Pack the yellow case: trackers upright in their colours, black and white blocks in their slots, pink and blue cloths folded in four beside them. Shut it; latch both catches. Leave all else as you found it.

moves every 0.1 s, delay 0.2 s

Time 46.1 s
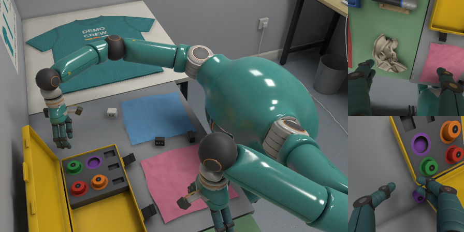C544 R406706434510597476499476403043t500469646i512530647m488529646e445659507 L519669341500600500452500588126t500575645i512426647m488426647e587638321

R475509506495510497500
R475510499496508498500
R476510494497507498500
R480510491497506499500
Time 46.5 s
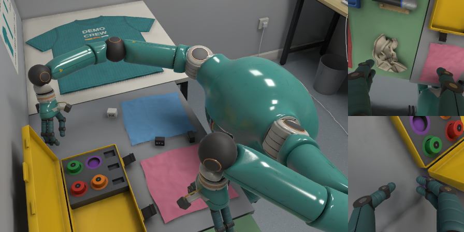C544 R394710437510594467483469406043t500469646i512530647m488529646e444662506 L520669341500600500452500588126t500575645i512426647m488426647e587638321

R485509489498505499500
R489508488
R493506486500501500500
R496505487
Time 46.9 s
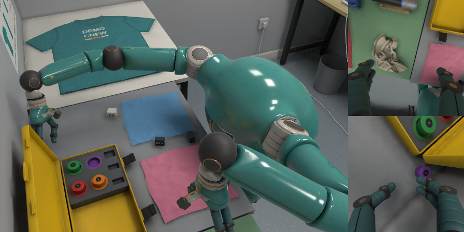C544 R387714432510593464476467409043t500469646i512530647m488529646e444665495 L519669341500600500452500588126t500575645i512426647m488426647e587638321

R497504489
R498503492
R499502495
R499500498
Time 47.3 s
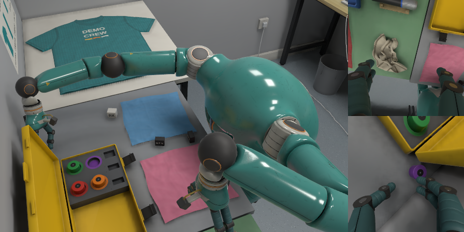C544 R386716427510593464476467409043t500469646i512530647m488529646e444666488 L519669341500600500452500588126t500575645i512426647m488426647e587638321

hold
hold
hold
R500501498
R501501495
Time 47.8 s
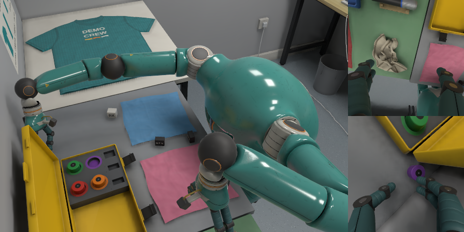C544 R386716427510593464476467409043t500469646i512530647m488529646e444666487 L519669341500600500452500588126t500575645i512426647m488426647e587638321

R502502492
R503502491
R503503489
R503502489
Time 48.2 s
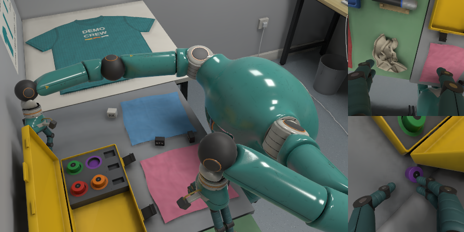C544 R387717424510593464476467409043t500469646i512530647m488529646e445667485 L520669341500600500452500588126t500575645i512426647m488426647e587638321

R503502490
R502503491
R502503492
R502503494
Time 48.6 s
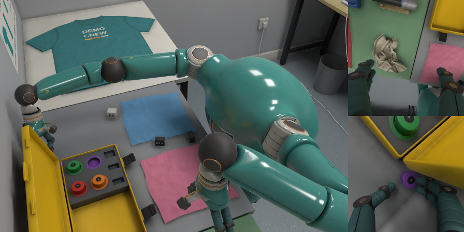C544 R388718419510593464476467409043t500469646i512530647m488529646e445667481 L520669341500600500452500588126t500575645i512426647m488426647e587638321

R502503495
R501504496
R501504498
R501504500
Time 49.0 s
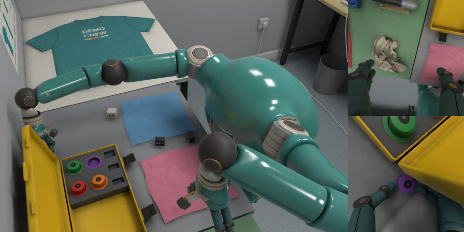C544 R389720417510593464476467409043t500469646i512530647m488529646e446668479 L519669341500600500452500588126t500575645i512426647m488426647e587638321

R500503501
hold
hold
hold
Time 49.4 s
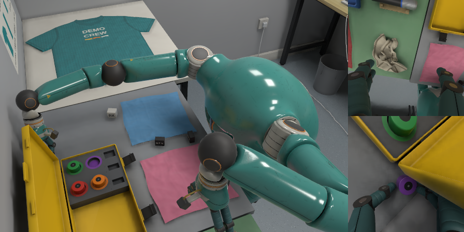C544 R389721417510593464476467409043t500469646i512530647m488529646e446668480 L519669341500600500452500588126t500575645i512426647m488426647e587638321

R500500501
R500500502
R499500504
R499501505
R500501506
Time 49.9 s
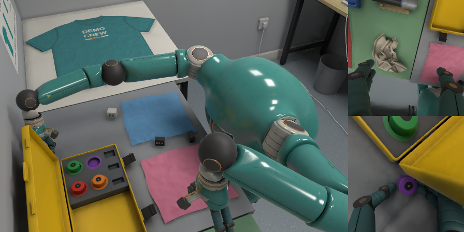C544 R389721418510593464476467409043t500469646i512530647m488529646e445668481 L519669341500600500452500588126t500575645i512426647m488426647e587638321

R500500508
R499500509
R499501509
R500501511
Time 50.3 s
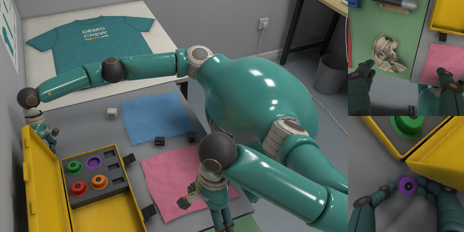C544 R388721421510593464476467409043t500469646i512530647m488529646e445669485 L519669341500600500452500588126t500575645i512426647m488426647e587638321

R500500512
R500500512
R501500512
R502500514
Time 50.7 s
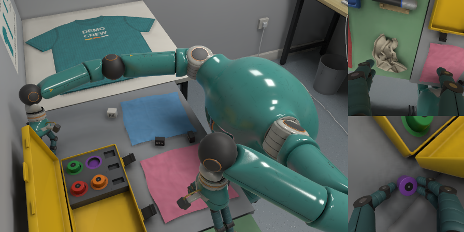C544 R388721426510593464476467409043t500470646i512530647m488529646e444669491 L519669341500600500452500588126t500575645i512426647m488426647e587638321

R502500515
R502500515
R502500515
R503500515
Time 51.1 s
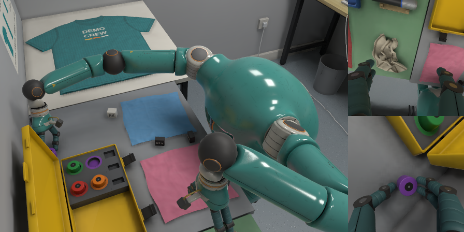C544 R389721432509593464476467409043t500469646i512530647m488529646e444668499 L519669341500600500452500588126t500575645i512426647m488426647e587638321

R503500515
R503500513
R502500511
R501500509
